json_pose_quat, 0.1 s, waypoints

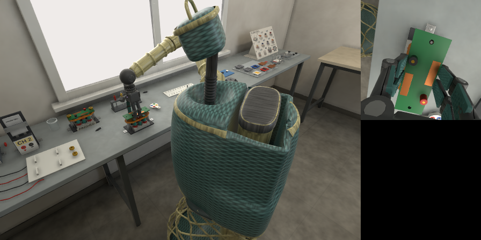R 572 -178 960, 0 -1 -100, 91 -42 1, 57. Base. Camera -150 647 1637, 37 -73 -58, -90 -43 -3
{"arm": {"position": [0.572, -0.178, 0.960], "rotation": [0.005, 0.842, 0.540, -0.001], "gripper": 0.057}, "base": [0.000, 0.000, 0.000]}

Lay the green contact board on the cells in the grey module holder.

{"arm": {"position": [0.573, -0.178, 0.957], "rotation": [0.005, 0.843, 0.537, -0.002], "gripper": 0.048}}
